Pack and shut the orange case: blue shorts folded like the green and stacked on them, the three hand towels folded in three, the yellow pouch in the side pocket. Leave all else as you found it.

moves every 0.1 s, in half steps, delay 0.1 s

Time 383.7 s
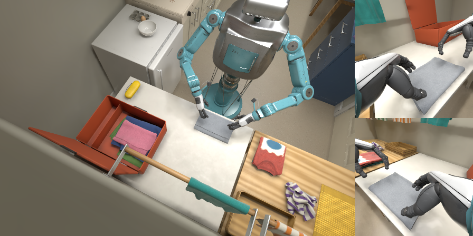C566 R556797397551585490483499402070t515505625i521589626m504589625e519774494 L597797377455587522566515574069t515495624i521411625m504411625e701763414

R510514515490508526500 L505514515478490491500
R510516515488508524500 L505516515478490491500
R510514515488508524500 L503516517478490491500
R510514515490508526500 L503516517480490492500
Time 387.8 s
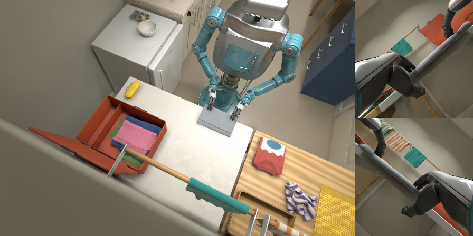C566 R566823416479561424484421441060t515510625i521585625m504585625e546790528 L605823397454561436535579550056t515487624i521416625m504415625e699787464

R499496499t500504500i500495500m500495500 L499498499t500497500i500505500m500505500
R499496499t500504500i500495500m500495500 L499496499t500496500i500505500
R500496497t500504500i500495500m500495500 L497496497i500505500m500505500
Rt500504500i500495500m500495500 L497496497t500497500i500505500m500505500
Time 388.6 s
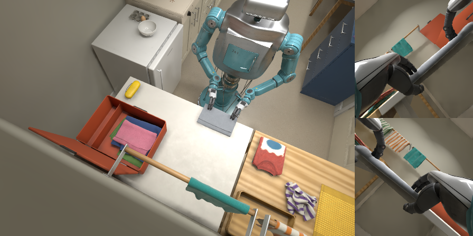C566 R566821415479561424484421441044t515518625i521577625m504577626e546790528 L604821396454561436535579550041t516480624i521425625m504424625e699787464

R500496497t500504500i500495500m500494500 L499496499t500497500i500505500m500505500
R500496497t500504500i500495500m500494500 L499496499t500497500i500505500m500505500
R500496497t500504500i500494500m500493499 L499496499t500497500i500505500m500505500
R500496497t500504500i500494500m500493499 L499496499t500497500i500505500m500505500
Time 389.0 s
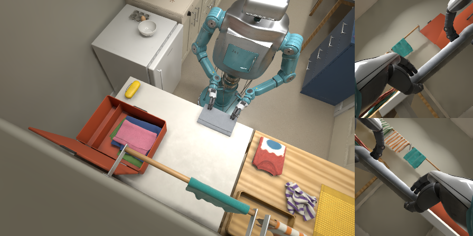C566 R566820415479561424484421441034t515523625i521572626m504571626e547790528 L604820396454561436535579550033t516477624i521429626m504428626e699787465

R500496497t500505500i500494500m500493499 L499496499t500497500i500506500m500506500
Rt500505500i500494500m500494500 L499496499t500496500i500506500m500506500
R499498499t500505500i500493500m500494500 L499496499i500506499m500506499
R499496499t500505499i500493499m500494499 L500498497t499496500i500507499m500507499
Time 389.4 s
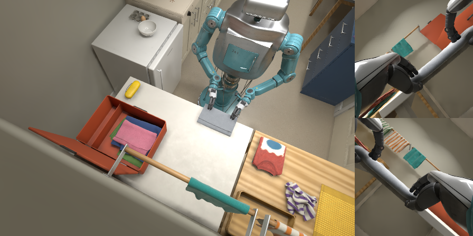C566 R566819414479561424484421441023t516528625i521566626m504566626e547790528 L604819396454561436535579550024t516473624i521435626m504434626e699787465

R500496497t500505500i500492499m500493499 L500498497t499496500i500506499m500506499
R500498497t500505500i500492499m500493499 L497496497t500496500i500505500m500506500
R500496497 L499496499t500496500i500505500m500506500
Rt499505500i500493500m500494500 L499496499t500495500i500505500m500506500
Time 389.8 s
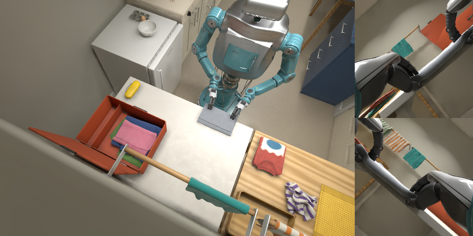C566 R566818414479561424484421441013t516532625i522560626m504561626e547790528 L603818395454561436535579550016t515470625i521440626m504439626e699787465

R499498499t499506499i499493499m500493499 Lt500494500i500506500m500507499
Rt499506499i499492499m500493499 Lt500493500i500507500m500508499
R500502500t500507500i500492499m500492499 Lt500497499i500508499m500504498
Rt500502499i500495498m500497498 Li500509498
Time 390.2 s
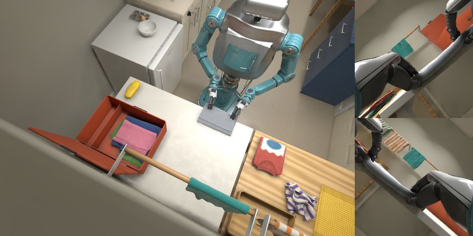C566 R566818414479561424484421441008t515535625i521558627m504557627e547790528 L603818395454561436535579550012t515469626i521443627m504441627e699787465

Rt501514495i499487495m501492496 Lt500494498i500507498m500505498
R499504499t502527490i498479492m501487494 Lt501482495i499511496m501508497
Rt503534485i497474489m501484493 Lt502471490i498517492m501512495
Lt503465485i497522489m501514493
Rt501533485i493478490 Lt503468486
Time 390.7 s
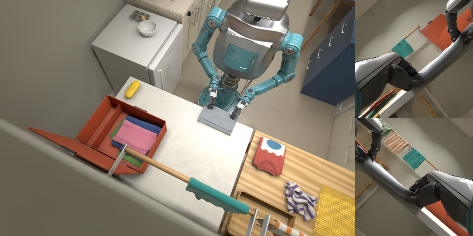C566 R566817414479561424484421441003t517536625i525554627m503554626e547790528 L603817395454561436535579550005t516465625i522446626m504444626e699787465

Ri495477489
hold
Ri497476489
R496498496504500498500 L500496494503498497500
R491482492510502498500 L497482489508498494500
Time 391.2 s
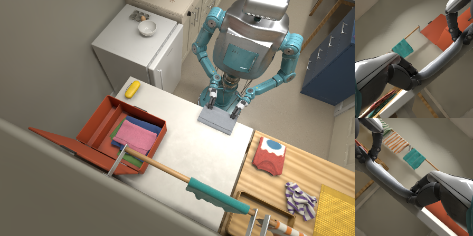C566 R566817414479562424484421440003t516537625i522555627m502554626e547790528 L603817395454562436535579550004t516464624i523447626m504444626e699787466

R490466488514504497500m503488494 L495466485511496491500
R491458486515504495500 L495458485512496490500
R493456488515504495500m502488494 L497454486512496493500
R491458489515504495500 L497456486512496493500
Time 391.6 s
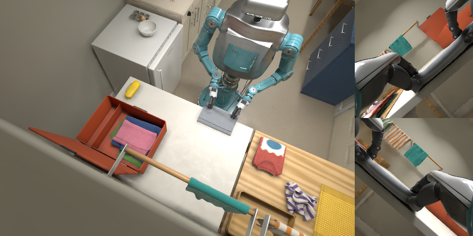C566 R564810412480570432480429433003t516536625i522554627m505554626e549791528 L602809393460570441539572558003t516464624i523447626m504446625e696788468

R491458486515504495500 L495458485512498490500
R491454483514504497500 L494456483512498490500
R491450480514502497500 L492452479514498491500
R489450479514502497500 L492450479514496491500
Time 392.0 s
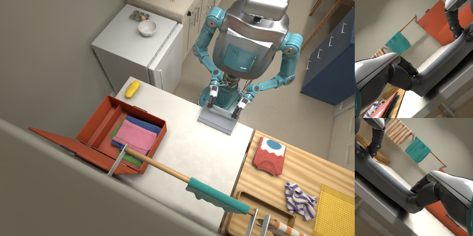C566 R563801409481577440476437426003t516536625i521554627m503553626e548791522 L601800389465577447542564565003t516465624i523447626m504446625e697787457

R487450479514504497500 L491450478511496491500m500510495
R487450479514504497500 L489450479511498491500
R489448479514502497500e491494439 L491450478512498493500m501510495
R489450479515502495500e485490434 L494450478512496493500
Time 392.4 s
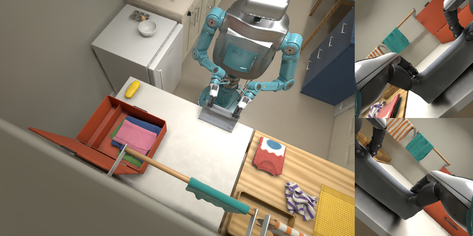C566 R561791405482584448474445421003t516536625i521554627m503553626e546790511 L599790386470583454544555571003t516465624i523447626m503447625e691787446

R481450479513502495500e477486437 L485452481510496493500
R467454480e467482453 L471456484507494496500
R454458482504498498500 L459458489506492497500
R450460483 L454458490503492497500
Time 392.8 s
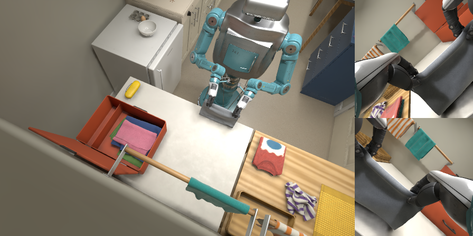C566 R556782401484587453473451417003t516536625i521554627m503553626e540787501 L594781383475587458543549575003t517465624i523447626m505447625e679787438

R448458482503498500500 L454458490503494497500e428492468
R448458482503496500500 L456458489503494500500e438480455
R450458483504496498500 L457460490503492500500e446468441
R450460483 L457460490501492499500e451458435
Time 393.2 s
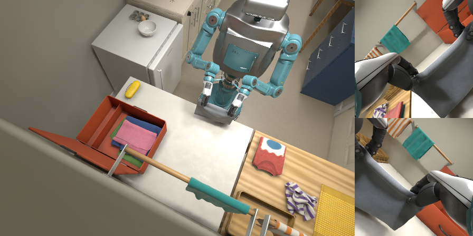C566 R545773397486588455475453415003t516536625i521554627m503553626e532782495 L585773381478588458540547578003t516465624i523447626m505447625e666783429

R450460483503498500500 L456460489503492497500e451452435
R450460483503496500500 L456458489504494498500e446454449
R450460483504496498500 L456458492504494498500e440464471
R451458482504496498500 L456460492503492500500e436468484
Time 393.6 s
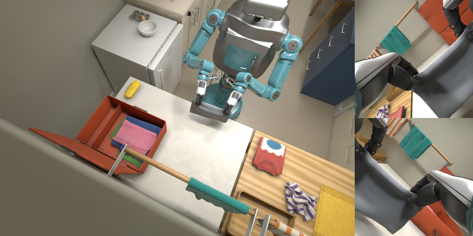C566 R536765394488589457476455414003t516536625i521554627m503553626e525777490 L575764379481589459537545581003t516465624i523447626m505447625e654774419

R457456479 L461458486503494500500
R471454473 L475454474
R483450468 L486450468
R488448466 L492448465
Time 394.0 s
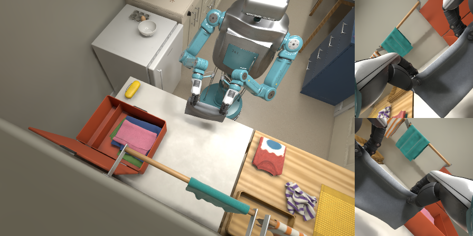C566 R529755388489590458477456413003t516536625i521554626m503553626e522770482 L569755374483590460535544583003t516465624i523447626m505447625e645767415

R488448466 L490448464
R488450466 L489450465
R488450466 L489450465e485454472
R488448466 L490448464e494444462
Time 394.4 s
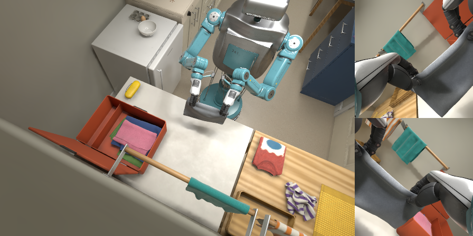C566 R527745381489590458477456413003t516536625i521554626m503553626e521762473 L567745367483590460535544583003t516465624i523447626m505447625e640759410

R491456472 L493456469e496452469
R495478485
L500494494
hold
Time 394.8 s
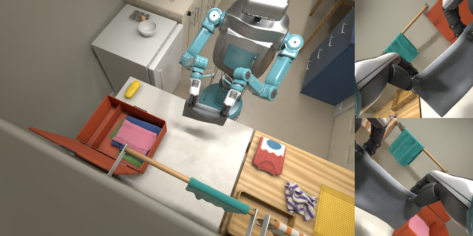C566 R526739378489590458477456413003t516536625i521554626m503553626e521757469 L566739364483590460535544583003t516465624i523447626m505447625e639753406

L501500499
hold
hold
hold
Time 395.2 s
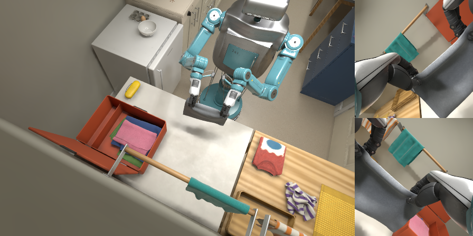C566 R526739378489590458477456413003t516536625i521554626m503553626e521757469 L566739363482590460535544583003t516465624i523447626m505447625e640753406

hold
hold
hold
hold
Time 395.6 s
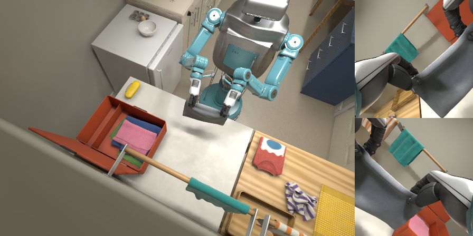C566 R526739378489590457477456413003t516536625i521554626m503553626e521757469 L566739363482590460535544583003t516465624i523447626m505447625e640753406

hold
hold
hold
hold
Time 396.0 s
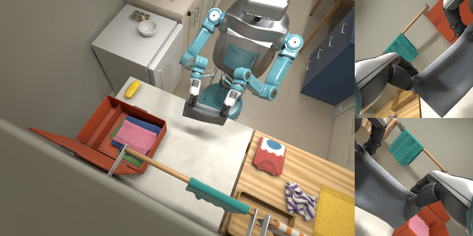C566 R526739378489590458477456413003t516536625i521554626m503553626e521757469 L566739363482590460535544583003t516465624i523447626m505447625e640753406

hold
hold
hold
hold
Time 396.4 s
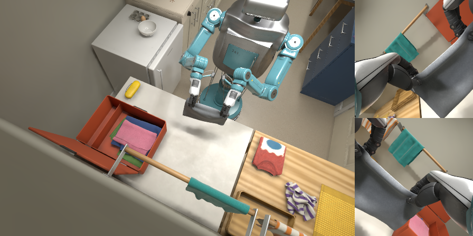C566 R526739378489590458477456413003t516536625i521554626m503553626e521757469 L566739363482590460535544583003t516465624i523447626m505447625e640753406

hold
hold
hold
hold
hold
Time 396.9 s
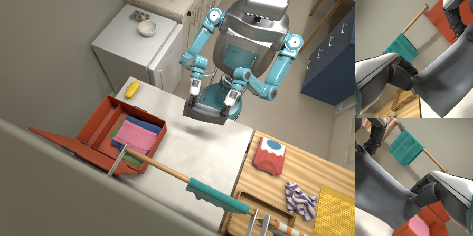C566 R526739378489590458477456413003t516536625i521554626m503553626e521757469 L566739363482590460535544583003t516465624i523447626m505447625e640753406

hold
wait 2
B502498499
B508492498
B516485496
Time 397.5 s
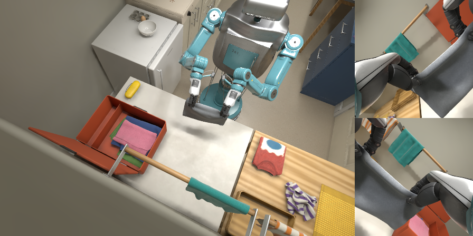C566 R525739378489590457477456413003t516536625i521554626m503553626e519757468 L565739363482590460535544583003t516465624i523447626m505447625e638753406

B523477494
B529471493
B535466492
B540461490
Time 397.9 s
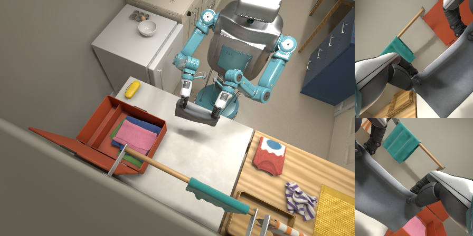C566 R508739374488590458475456414003t516536625i521554626m503553626e503757465 L548739359481590460536544582003t516465624i523447626m505447625e620753400

B543457489
B546454488
B547453488
B548453488
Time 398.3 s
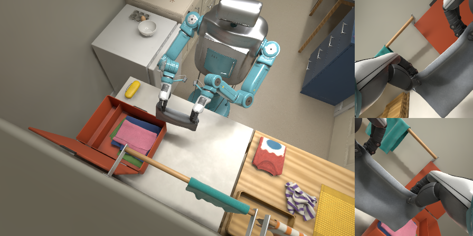C566 R478739369486590458472456415003t516536625i521554626m503553626e475757460 L517739353480590461539544581003t516465624i523447626m505447625e589753391

B547453488
B545455488
B542458489
B539462490
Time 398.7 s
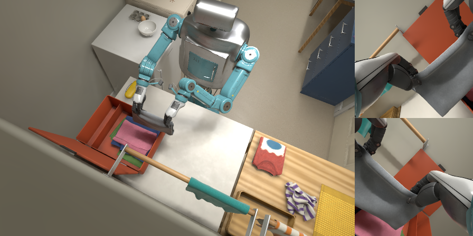C566 R446739365485590459469456416003t516536625i521554626m503553626e447757456 L485739348479590461542544579003t516465625i523447626m505447625e559753383

B534467492
B528472493
B522479495
B515486496
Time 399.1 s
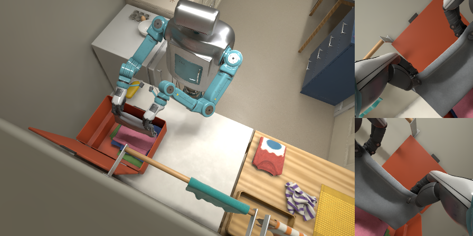C566 R424740363484590459467456416003t516536625i521554626m503553626e429757454 L462739344478590462544544578003t517465625i523447626m505447625e539753379

R503498500 B507493498
hold
hold
hold
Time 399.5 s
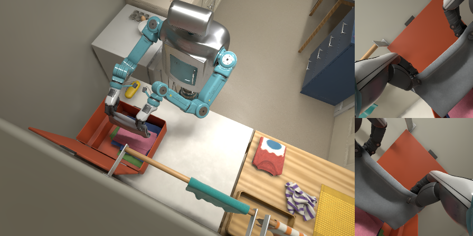C566 R420739363484590459467456416003t516536625i521554626m503553626e426757454 L458739344478590462544544578003t517465625i523447626m505447625e537753378

hold
hold
hold
hold
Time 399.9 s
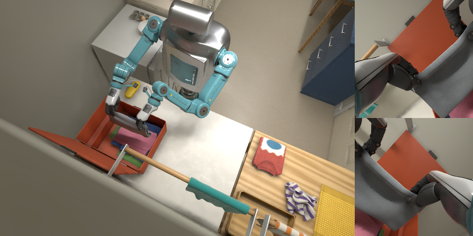C566 R420739363484590459467456416003t516536625i521554626m503553626e426757454 L458739344478590462544544578003t517465625i523447626m505447625e537753378

R500500500 L500500500
R497506494 L497506494
R492516482 L492518482e511494488
R488528469 L488528469500498500500e515490484
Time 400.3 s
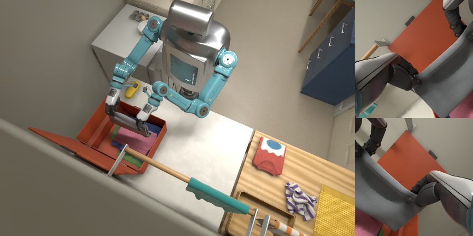C566 R420740362484590459467456416003t516536625i521554626m503553626e427758454 L458740343478590462544544578003t517465625i523447626m505447625e537753377

R485532464500502500500 L486532465e511494488
R485532464 L486534465
R483530465 L486534465
R485530464 L485534464500498500500
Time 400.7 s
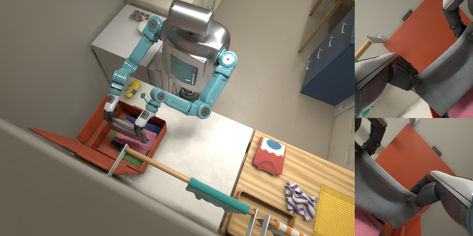C566 R417747355484590460466456417003t516536625i521554626m503553626e429758452 L455746336478590462544544578003t516465625i523447626m505447625e539752376

R485532464e497488494 L485534464
R485534467500502500500e490486499 L486536468500498500500
R486536476 L489538476
R491538483 L494540483501500499500
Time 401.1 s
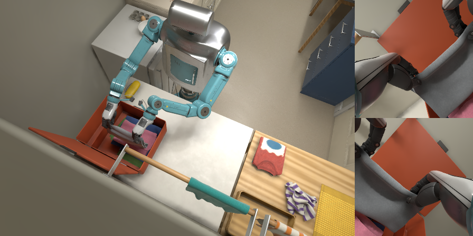C566 R414753348483590460466457417003t516536625i521554626m503553626e428756451 L452753329479590462543544579003t516465625i523447626m505447625e538753377

R494540486501500499500 L494540486
R493540488 L494540486
R493540488 L494542486501500499500
R495540490501500501500e497502503 L495540490
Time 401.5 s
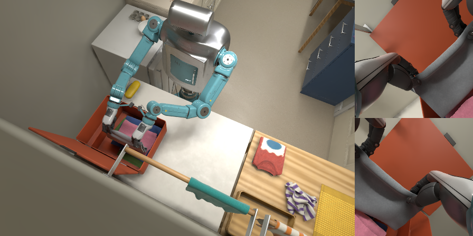C566 R412762345484590460465457417003t516536625i521554626m503553626e430758451 L450761326479590462543543579003t516465625i523447626m505447625e538755378

R497536497503500500500 L497536497501500499500
R499532504 L502534504
R503532508501500499500 L503534506503500500500
R505530510503500500500 L506532508504500498500
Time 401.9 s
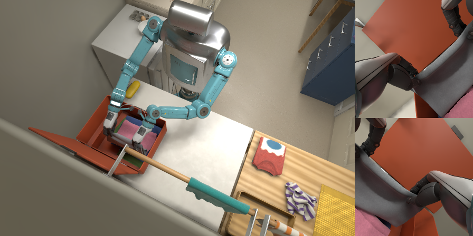C566 R412769344484591462465458416003t516536625i521554626m503553626e430759452 L450769326480591463544542580003t516465625i523447626m505447625e539758379

R506526514504500498500 L507526512
R508522518504502498500 L511522518503498497500
R511520521504502498500 L511520521504498498500
R511520521506502497500 L511520521506498497500
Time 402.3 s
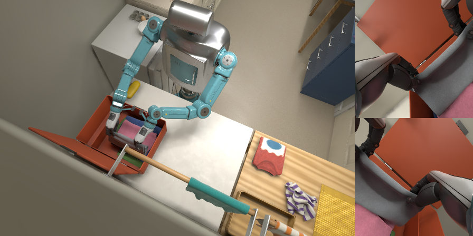C566 R413774347485592464464461415003t516535625i521554626m503553626e430763455 L452774329481592465543539581003t516465625i523447625m505447625e541761381

R509520520506502497500 L509520520506498497500
R506518517 L508516515e507506501
R503510511503500500500 L505510510
L503504503501500499500
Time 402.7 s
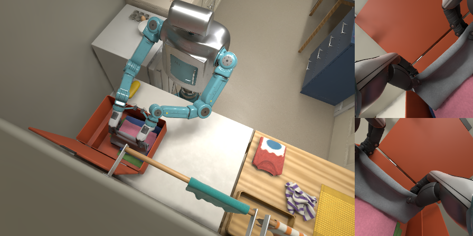C566 R415778351486593466463464415003t516535625i521554626m503553626e430765458 L453778333483593468543536583003t516465625i523448625m505447625e542762382

R500500500
hold
hold
hold
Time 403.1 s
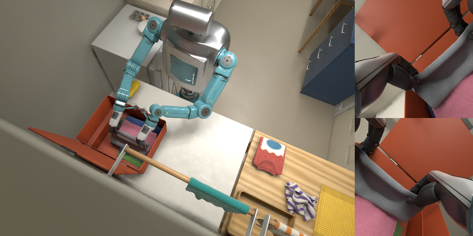C566 R415778351486593467463464414003t516535625i521554626m503553626e430765457 L454778333483593468543536583003t516465625i523448625m505447625e542762382

hold
R502508507503500500500 L505508510501500499500
R506514514504500498500 L509514520504500498500
R509518520506500497500 L512518522506500497500
R509518520506500497500 L511516521506500497500
R508520518507500498500 L512520522506500497500
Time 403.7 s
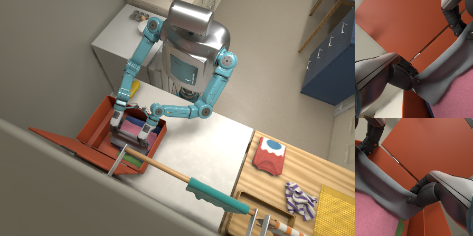C566 R417781354487594470463467413003t516535625i521553626m503553626e430767460 L455781337484594471544533584003t516465625i523448625m505447625e544765383

R508520518507500498500 L511520524506500497500
R508516518506500497500 L512518522506500497500
R508518518506500497500 L511518521506500497500
R508520518507500498500 L511518521507500496500
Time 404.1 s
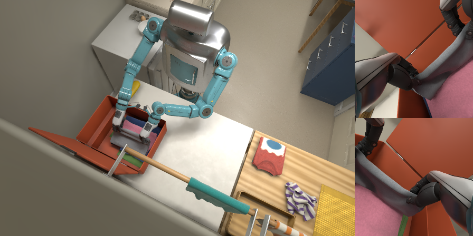C566 R419785358489596473462471412003t516535625i521553626m503553626e430768462 L458785342486596475544529585003t516465625i523448625m505447625e545768385

R509520520508500497500 L511520524507500496500
R509520522508500497500 L512520525507500496500
R509520522508502497500 L512522525507498496500
R509520520508500497500 L511522524507500496500
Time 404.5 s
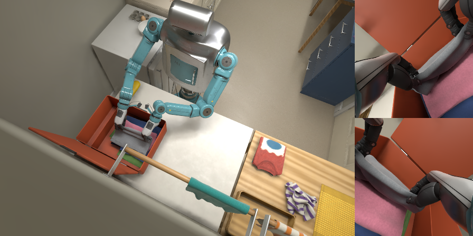C566 R421789363491597479462477411003t516535625i521553626m503553626e431770464 L460789347489597479545524586003t516465625i523448625m505447625e547770387

R508520518508500497500 L511520524507500496500
R506520517506500497500t503534484 L511518518507500496500
R505520515506500497500 L508518515506500497500
R505518513 L507518512506500497500
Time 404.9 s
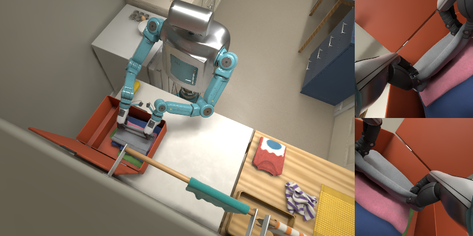C566 R423793366493598483461482410003t516535625i521553626m503553626e431772467 L462793351492598484545518587003t516465625i523448625m505447625e548772389

R506516511504500498500 L506518511
R503510508 L504510507
R500504503 L503504503501500499500e504498496
hold
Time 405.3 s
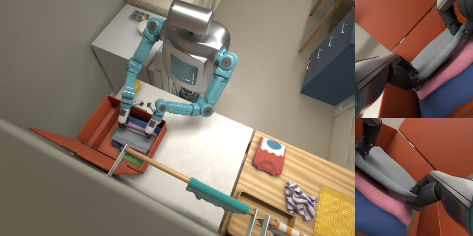C566 R423796368494599485461484409003t516535625i521553626m503553626e431773468 L463796353492599486546516587003t516465625i523448625m505447625e548773389

hold
hold
R505506510 L503506503
R509512520 L503512506
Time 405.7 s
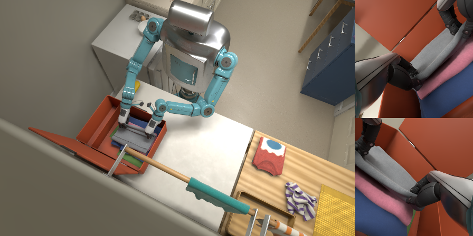C566 R423796368494599485461484409003t516535625i521553626m503553626e431773468 L463796353493599486546516588003t516465625i523448625m505447625e549773389

R508510518
L501504501
hold
hold
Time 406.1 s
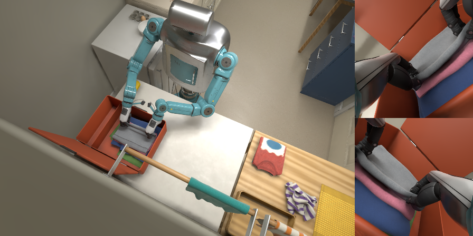C566 R425798371494599485461484409003t516535625i521553626m503552626e432774470 L464798354493599486546516588003t516465625i523448625m505447625e549774389

hold
R499500501503500500500t502529488i498482492m501493496 Lt502473489i497515493m500505497
Rt500507497i500504500m501509500 Lt500494498i498496500m499490501
Rt499482500i499521501m500525501 L500498500501500499500t499520500i500474501m499474501
R500500503501500499500t499471499i499533499m500528500 L501498501t499529500i500471500m500471501
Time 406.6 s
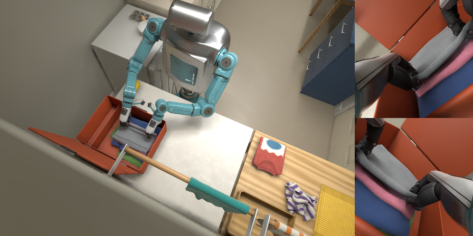C566 R425798371494599486461485409007t516535625i522556627m504557626e432774470 L464798354493599486546515588007t516465624i520444626m504442625e549773389

Rt499467498i498531497m500522499 L500498503503500500500t500532499i500473499m500477500
R501498501501500499500t500482499i500517498m500515499 Lt500516499i500484498m500487499
Rt500495499i500505499m500507499 Lt500504499i500493499
R501498501503500500500 L501500501501500499500i500498500m500498500
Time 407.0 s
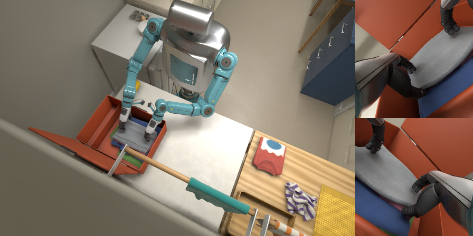C566 R425798372495599487461486409067t515505624i521588625m504585625e431774470 L464798354493599488546514588066t515495624i521414625m504414625e549773389

R503500503
L500500503
R501500501501500499500 L500500503503500500500
hold
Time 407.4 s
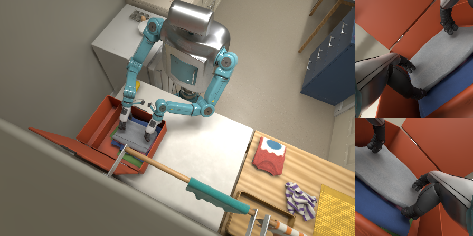C566 R425798372495599488461487409065t515507624i521587625m504587625e431774470 L464798355494599488546513588065t515493624i521413625m504413625e549773389

R500498503 L501498501501500499500
R502498504501500499500 L501496501501500499500
R502496504 L500496503
R501496501503500500500 L501496501501500499500
